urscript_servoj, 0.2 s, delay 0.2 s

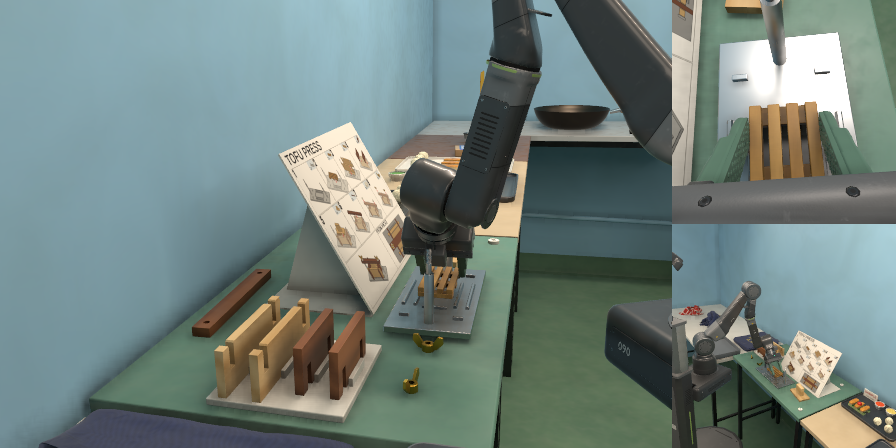R joints 36 50 114 -80 40 -24, 318 -381 52, -29 -57 -76, -89 46 0, 55. Torso joints 491. Base. Camera 698 679 438, -17 -95 -26, -98 19 -3
servoj([0.6356, 0.8736, 1.9927, -1.4039, 0.7020, -0.4214])
rq_move(128)
set_torso([0.491])
set_base([0.000, 0.000, 0.0000])

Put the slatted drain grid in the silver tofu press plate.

servoj([0.6383, 0.8829, 1.9922, -1.4229, 0.6973, -0.4108])
rq_move(151)
